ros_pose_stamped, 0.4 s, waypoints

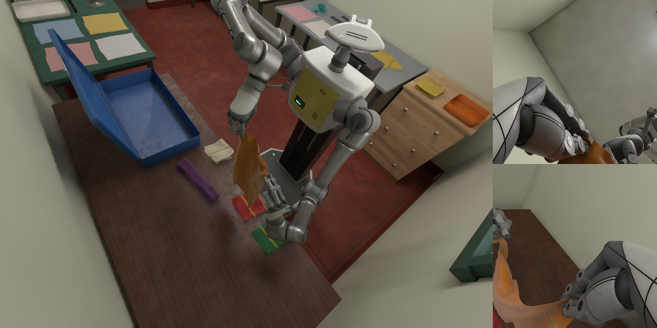R 585 57 1207, 5 2 -100, 93 37 5, 0, tips 17 44 135, 26 55 136, 7 52 135, -11 46 60. L 590 231 1152, -5 -89 46, -21 -44 -87, 0, tips 17 -42 136, 26 -55 136, 7 -53 137, -11 -46 60. Base. Camera 918 416 1776, -41 -36 -84, -80 58 14
right_pose: {position: {x: 0.5847, y: 0.0574, z: 1.2074}, orientation: {x: 0.559, y: 0.829, z: 0.022, w: 0.014}}
right_gripper: {position: 0.0000}
right_thumb: {thumb_x: 0.0173, thumb_y: 0.0436, thumb_z: 0.1353}
right_index: {index_x: 0.0260, index_y: 0.0549, index_z: 0.1360}
right_middle: {middle_x: 0.0068, middle_y: 0.0522, middle_z: 0.1352}
right_ring: {ring_x: -0.0108, ring_y: 0.0464, ring_z: 0.0601}
left_pose: {position: {x: 0.5898, y: 0.2314, z: 1.1517}, orientation: {x: 0.035, y: -0.519, z: 0.848, w: 0.105}}
left_gripper: {position: 0.0000}
left_thumb: {thumb_x: 0.0170, thumb_y: -0.0422, thumb_z: 0.1358}
left_index: {index_x: 0.0264, index_y: -0.0548, index_z: 0.1359}
left_middle: {middle_x: 0.0073, middle_y: -0.0533, middle_z: 0.1367}
left_ring: {ring_x: -0.0108, ring_y: -0.0463, ring_z: 0.0601}
base: {forward: 0.0000, left: 0.0000, turn_left: 0.000}

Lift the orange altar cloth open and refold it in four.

right_pose: {position: {x: 0.6254, y: 0.0374, z: 1.1754}, orientation: {x: 0.582, y: 0.809, z: 0.066, w: 0.049}}
right_thumb: {thumb_x: 0.0189, thumb_y: 0.0604, thumb_z: 0.1290}
right_index: {index_x: 0.0231, index_y: 0.0453, index_z: 0.1328}
right_middle: {middle_x: 0.0060, middle_y: 0.0454, middle_z: 0.1316}
right_ring: {ring_x: -0.0108, ring_y: 0.0457, ring_z: 0.0602}
left_pose: {position: {x: 0.6427, y: 0.2223, z: 1.1517}, orientation: {x: 0.201, y: -0.631, z: 0.736, w: 0.142}}
left_thumb: {thumb_x: 0.0190, thumb_y: -0.0609, thumb_z: 0.1296}
left_index: {index_x: 0.0230, index_y: -0.0446, index_z: 0.1319}
left_middle: {middle_x: 0.0060, middle_y: -0.0446, middle_z: 0.1322}
left_ring: {ring_x: -0.0108, ring_y: -0.0464, ring_z: 0.0600}
base: {forward: 0.0001, left: 0.0001, turn_left: 0.000}
